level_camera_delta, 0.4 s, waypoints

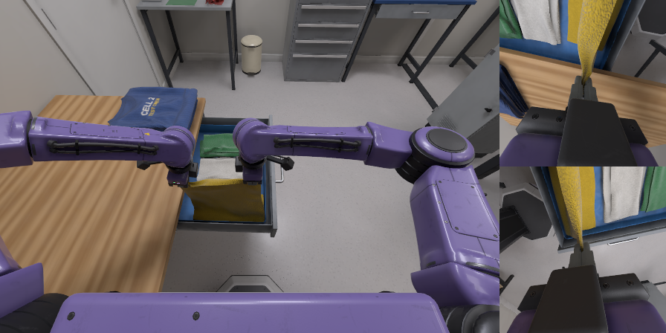R 9 536 312, 0 100 8, 3 -8 100, 4. L -210 562 319, -19 98 9, -4 9 -100, 6. Base. Head 0 56. Camera 1481, 0 83 56, 100 0 0

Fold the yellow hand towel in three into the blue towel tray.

R501529527500500500496 L501528527500500500501
